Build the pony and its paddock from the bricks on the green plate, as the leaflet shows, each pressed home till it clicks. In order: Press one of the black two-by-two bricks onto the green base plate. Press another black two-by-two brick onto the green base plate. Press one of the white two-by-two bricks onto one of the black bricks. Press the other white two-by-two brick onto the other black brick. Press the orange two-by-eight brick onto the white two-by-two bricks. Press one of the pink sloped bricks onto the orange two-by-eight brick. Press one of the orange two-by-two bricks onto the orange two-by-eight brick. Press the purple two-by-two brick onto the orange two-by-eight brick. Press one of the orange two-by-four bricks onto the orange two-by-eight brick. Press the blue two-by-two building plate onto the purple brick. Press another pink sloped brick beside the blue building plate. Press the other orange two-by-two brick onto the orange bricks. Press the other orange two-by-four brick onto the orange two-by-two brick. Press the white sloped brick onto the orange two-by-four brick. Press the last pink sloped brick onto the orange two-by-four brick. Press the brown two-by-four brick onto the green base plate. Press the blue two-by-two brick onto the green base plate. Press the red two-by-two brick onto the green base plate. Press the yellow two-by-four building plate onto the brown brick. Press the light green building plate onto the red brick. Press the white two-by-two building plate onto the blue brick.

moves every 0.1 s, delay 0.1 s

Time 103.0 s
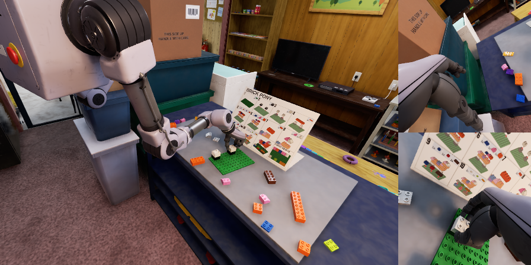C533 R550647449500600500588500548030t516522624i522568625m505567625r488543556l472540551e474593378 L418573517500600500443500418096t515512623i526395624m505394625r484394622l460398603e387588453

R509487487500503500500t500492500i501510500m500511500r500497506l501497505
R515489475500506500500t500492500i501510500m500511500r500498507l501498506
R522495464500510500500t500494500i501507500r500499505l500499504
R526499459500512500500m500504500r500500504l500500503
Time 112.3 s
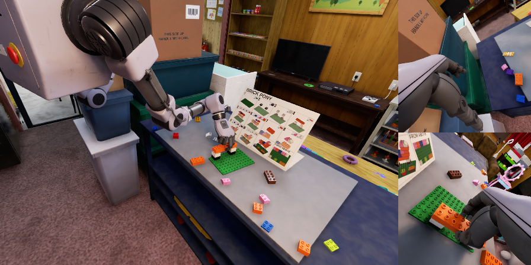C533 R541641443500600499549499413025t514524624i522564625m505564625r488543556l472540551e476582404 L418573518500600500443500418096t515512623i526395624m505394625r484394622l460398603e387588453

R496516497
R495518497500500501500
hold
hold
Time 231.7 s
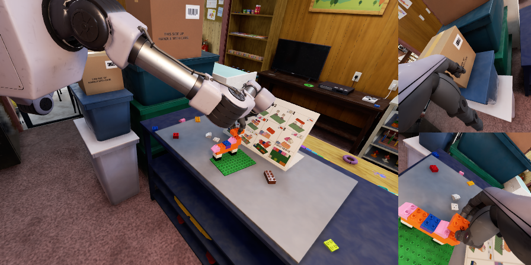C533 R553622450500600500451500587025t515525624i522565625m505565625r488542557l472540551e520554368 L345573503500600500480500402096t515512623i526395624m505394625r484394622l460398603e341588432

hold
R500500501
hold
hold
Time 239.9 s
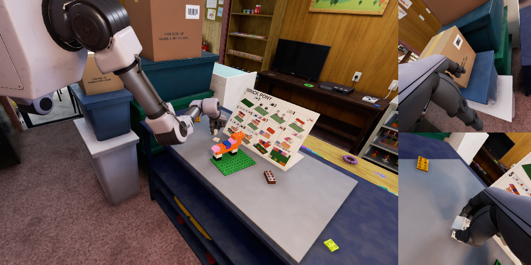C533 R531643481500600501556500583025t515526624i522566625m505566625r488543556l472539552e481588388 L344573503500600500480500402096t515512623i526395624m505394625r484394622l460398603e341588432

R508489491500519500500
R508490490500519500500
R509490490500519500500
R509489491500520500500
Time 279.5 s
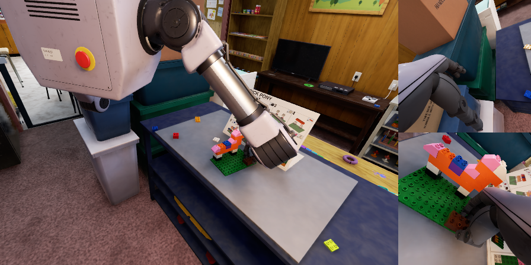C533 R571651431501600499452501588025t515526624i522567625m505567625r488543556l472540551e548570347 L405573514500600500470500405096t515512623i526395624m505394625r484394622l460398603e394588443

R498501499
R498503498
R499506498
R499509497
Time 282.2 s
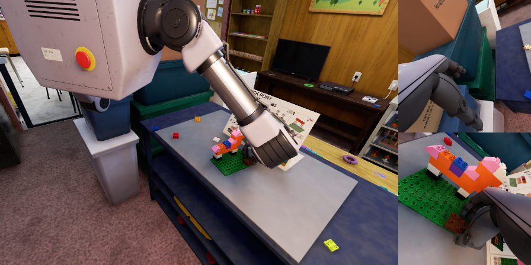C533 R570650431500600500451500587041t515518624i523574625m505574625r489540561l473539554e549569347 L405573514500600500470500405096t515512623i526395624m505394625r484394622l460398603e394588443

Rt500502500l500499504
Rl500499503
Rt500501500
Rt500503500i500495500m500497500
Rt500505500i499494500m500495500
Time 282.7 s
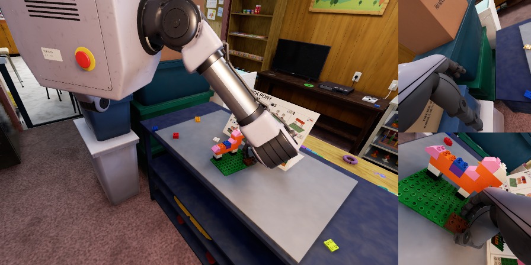C533 R570650431500600500451500587039t515520624i523574626m505574625r489540566l473538559e549569346 L405573514500600500470500405096t515512623i526395624m505394625r484394622l460398603e394588443

Rt500505500i499494500
Rt500501500i499494500m500495500
Rt500499500i499493500m500495500
Ri500498499m500495500
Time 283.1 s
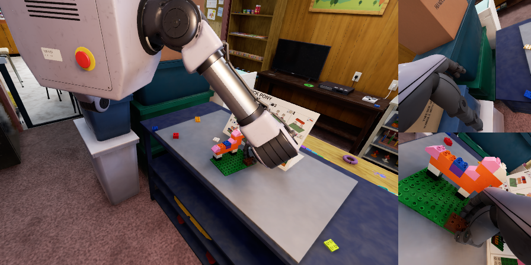C533 R570650431500600500451500587030t515523625i522567626m505568625r489540566l473538559e549569346 L405573514500600500470500405096t515512623i526395624m505394625r484394622l460398603e394588443

Rt500503500i500497499m500500499
Rt501518496i499492497m500496498r500500499l500500499
Rt503530490i499485495m500489495r500500497l500500497
Rt504538485i498480493m500484493
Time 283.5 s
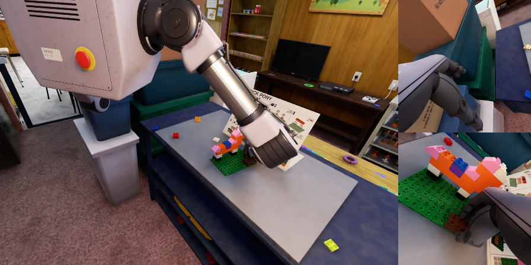C533 R570650431500600500451500587027t515524624i522565625m505566625r489540565l473538558e549569347 L405573514500600500470500405096t515512623i526395624m505394625r484394622l460398603e394588443

Rt504536486i498479493r500500497l500500498
Rm500483493r500500497l500500498
Rl500500498
Rm500484493r500500497l500500498
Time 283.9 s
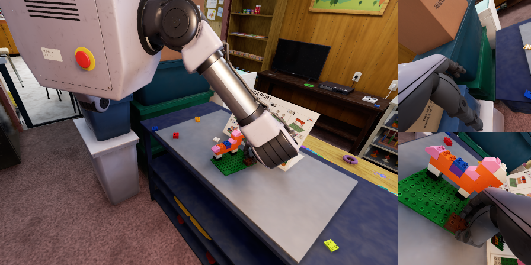C533 R570650431500600500451500587025t515525624i522565626m505565625r489540561l473538555e549569346 L405573514500600500470500405096t515512623i526395624m505394625r484394622l460398603e394588443

hold
Rr500501497l500501498
hold
R500501501
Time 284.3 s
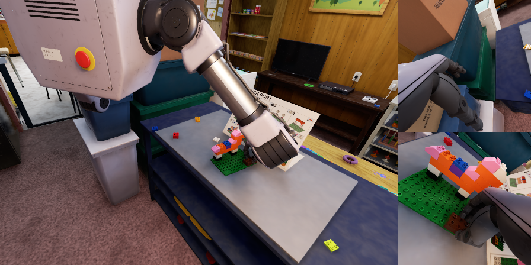C533 R570650431500600500451500587025t515525624i522565626m505565625r488540558l473538553e549569346 L405573514500600500470500405096t515512623i526395624m505394625r484394622l460398603e394588443

Rr500501499l500501499
hold
hold
Rr500502499l500501499
R499501502501499501500
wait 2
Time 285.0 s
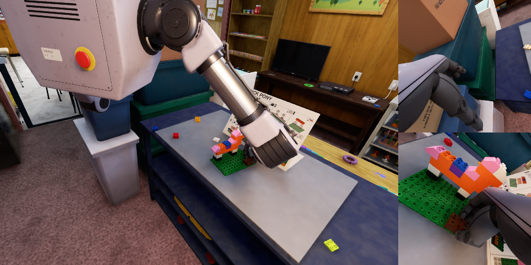C533 R570650431500600500450500587025t515525624i522565626m505565625r488543555l472540551e549570347 L405573513500600500470500405096t515512623i526395624m505394625r484394622l460398603e394588443

hold
R498501501
R499501500
R500501499
R501502500
R501502502
R499501502
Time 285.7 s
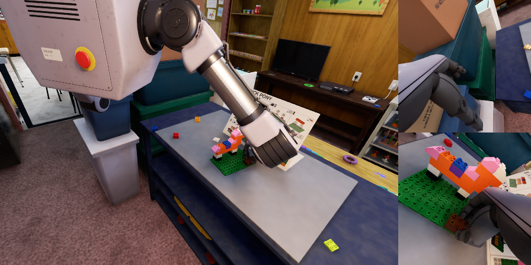C533 R570650432499600501450499587025t515525624i522565626m505565625r488543555l472540551e549570347 L405573514500600500470500405096t515512623i526395624m505394625r484394622l460398603e394588443

R498501502
R498502499
R498502497t505536485
R501502498
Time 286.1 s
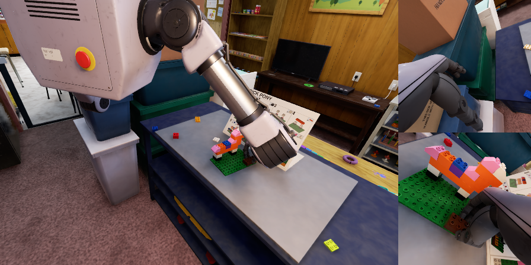C533 R570650432500600501450499587025t514525624i522565626m505565625r488543555l472540551e549570347 L405573514500600500470500405096t515512623i526395624m505394625r484394622l460398603e394588443

R502502499
R501502502
R499502503
R498502501
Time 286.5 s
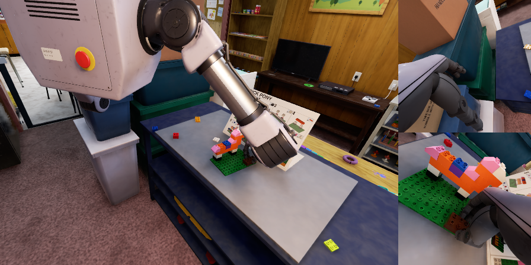C533 R570650432499600501450499587025t515525624i522565626m505565625r488543555l472540551e549570347 L405573514500600500470500405096t515512623i526395624m505394625r484394622l460398603e394588443

R497502499
R499502498
R501502498
R501502499
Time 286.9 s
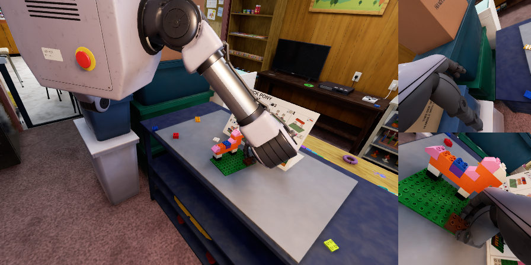C533 R570650432500600501450499587025t514525624i522565626m505565625r488543555l472540551e549570347 L405573514500600500470500405096t515512623i526395624m505394625r484394622l460398603e394588443

R501502501
R500502501
R498502500
R498505499
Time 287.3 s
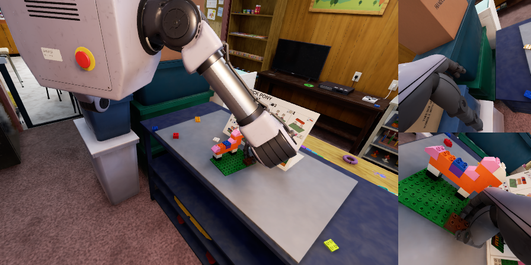C533 R570650432499600501450499587025t515525624i522565626m505565624r488543555l472540551e549570347 L405573513500600500470500405096t515512623i526395624m505394625r484394622l460398603e394588443

R499508498
R499510497
R498513497
R498515496
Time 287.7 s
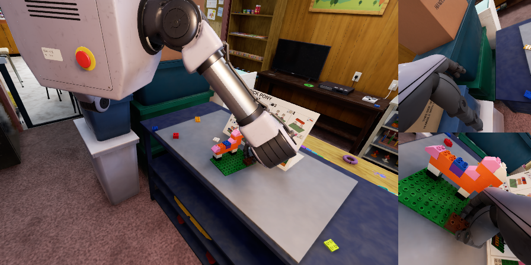C533 R570651432500600501450499586025t515525624i522565626m505565624r488543555l472540551e548570347 L406573514500600500470500405096t515512623i526395624m505394625r484394622l460398603e394588443

R498516495
hold
hold
hold
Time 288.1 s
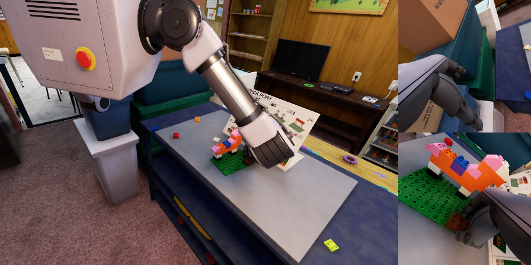C533 R570652432500600502450499586025t515524624i522564625m505564623r488543555l472540551e547571348 L406573514500600500470500405096t515512623i526395624m505394625r484394622l460398603e394588443

R499507498t502519495i499490497m500492498
R499503500500500500500t500501500i500499500m500499500
R500502500t500499500i500501500m500501500
R500502500
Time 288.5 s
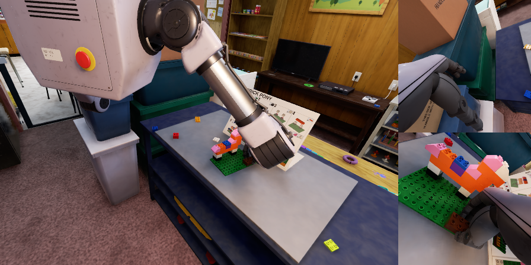C533 R570652432500600502450498586028t514522624i522565626m505565624r488543555l472540551e548571348 L405573514500600500470500405096t515512623i526395624m505394625r484394622l460398603e394589443

R500501500i500501500m500501500
R500500499t500500499m500501500
R498496498500499500500t500497499i501506500m500505500
R495490496t501494500i501512500m500511501r500498504l500499504
R491481491500497500500t501493500i501513499m500513501r500497506l501497505
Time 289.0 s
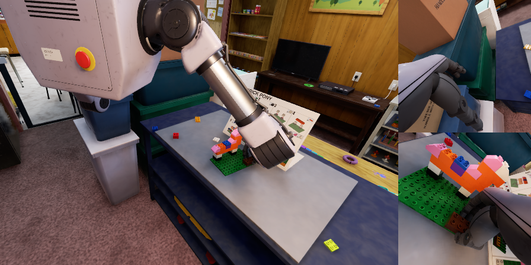C533 R570651432500600502449498586032t514520623i522568626m505568624r488543555l472540551e548570347 L405573514500600500470500405096t515512623i526395624m505394625r484394622l460398603e394588443

R486475487500496500500t500492501i501511500m500513501r500498507l501498506
R479469485500494500500t500494501i501507500r500499506l500499504
R473465487500493500500l500500503
R467464494500492501500i500501500m500500501r500500503l500500502
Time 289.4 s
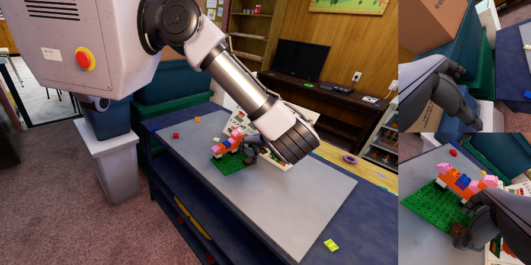C533 R564641427500600502445499583057t515511624i524582625m505583625r489541563l473538557e555557339 L405573514500600500470500405096t515512623i526395624m505394625r484394622l460398603e394588443

R464467503500491501500
R461473515500490501500m500499500r500500501
R464479526499490501500
R468486536499490501500
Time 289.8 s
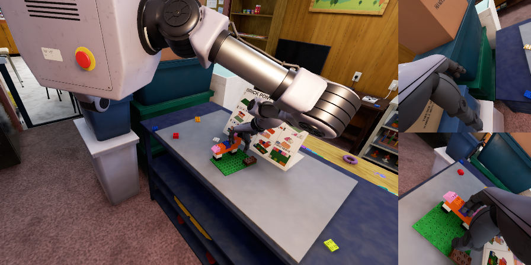C533 R549627427500600501434499575058t515510625i524583625m505583626r489540566l473538559e563542338 L406573514500600500470500405096t515512623i526395624m505394625r484394622l460398603e394588443

R473491542500489500500
R478497546500489500500
R482503546499489500500
R484511546499490500500
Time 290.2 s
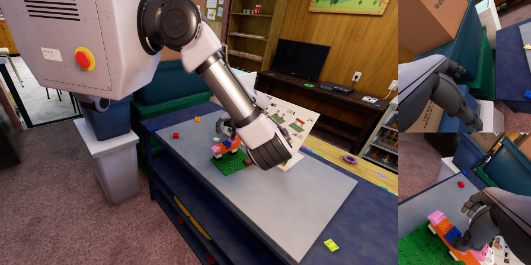C533 R537623444499600501424499564058t515510625i524583625m505583625r489540566l473538559e544575350 L405573514500600500470500405096t515512623i526395624m505394625r484394622l460398603e395588443

R486521542500490500500
R489533533500492499500
R493540523500494499500
R496538512
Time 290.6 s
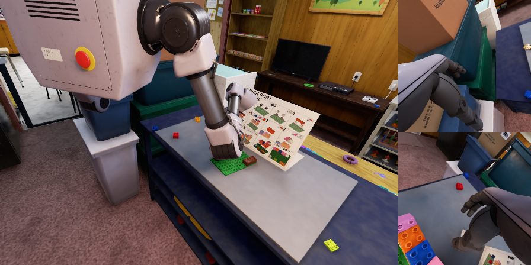C533 R531632461499600501415499553058t515510625i524583625m505583625r489540566l473538559e524591377 L405573514500600500470500405096t515512623i526395624m505394625r484394622l460398603e395588443

R499532505
R500518500500500499500
R500506500
hold
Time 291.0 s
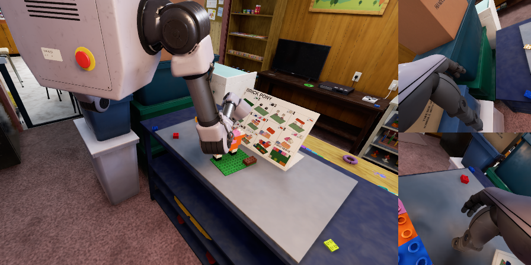C533 R530645464499600500414499551058t515510625i524583625m505583625r489540566l473538559e518592383 L405573514500600500470500405096t515512623i526395624m505394625r484394622l460398603e394588443

hold
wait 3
R501499500
hold
hold
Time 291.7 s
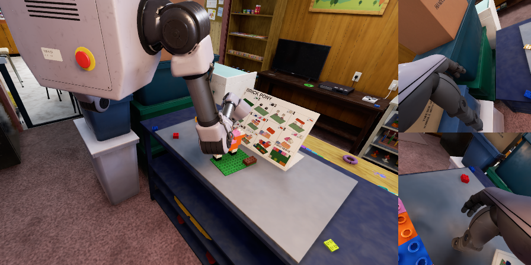C533 R530645464500600500414500551058t515510625i524583625m505583625r489540566l473538559e518592383 L405573514500600500470500405096t515512623i526395624m505394625r484394622l460398603e394588443

hold
B500501501
B498507511
B494518528
R497501500 B490528545
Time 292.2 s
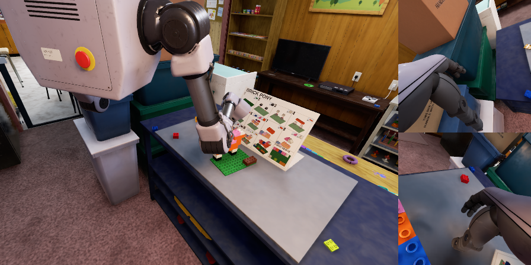C533 R529644465500600500413500550058t515510625i524583625m505583625r489540566l473538559e517592384 L403573513500600500471500404096t515512623i526395624m505394625r484394622l460398603e393588443

B487535555
B486536557
B489530548
B493520533
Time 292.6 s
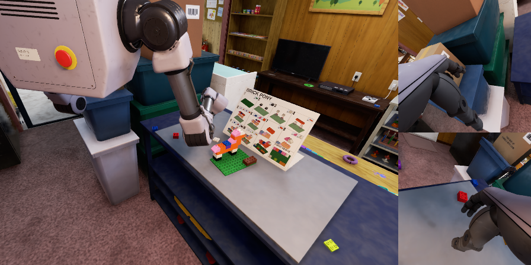C533 R500645477500600500407500536058t515510625i524583625m505583625r489540566l473538559e501592395 L369573506500600500485500401096t515512623i526395624m505394625r484394622l460398603e370588435

hold
hold
hold
R500500500
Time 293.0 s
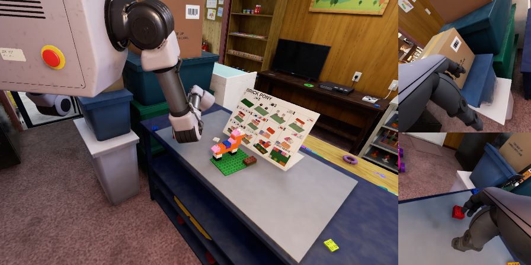C533 R489644481500600500405500531058t515510625i524583625m505583625r489540566l473538559e495592399 L356573502500600500491500400096t515512623i526395624m505394625r484394622l460398603e361589431

hold
hold
R499500500
R494500503500498500500
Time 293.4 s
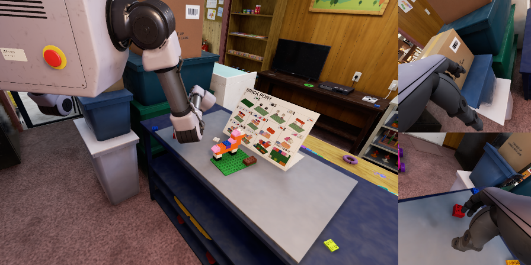C533 R490644481500600500405500531058t515510625i524583625m505583625r489540566l473538559e495592398 L357573502500600500491500400096t515512623i526395624m505394625r484394622l460398603e361588431

R488501506500496500500
R479501512500493500500
R472502515500491500500
R462503519500489500500
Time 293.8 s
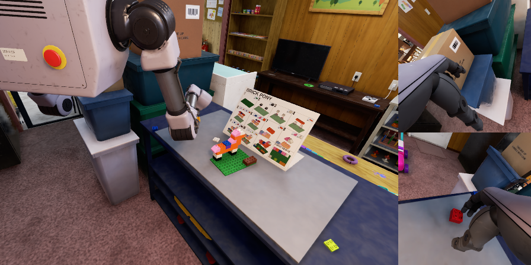C533 R483645484500600500403500524058t515510625i524583625m505583625r489540566l473538559e490593402 L357573502500600500491500400096t515512623i526395624m505394625r484394622l460398603e361588431

R457503521500487500500
R455503523500486500500
R455503524500485499500
R455503524500486499500
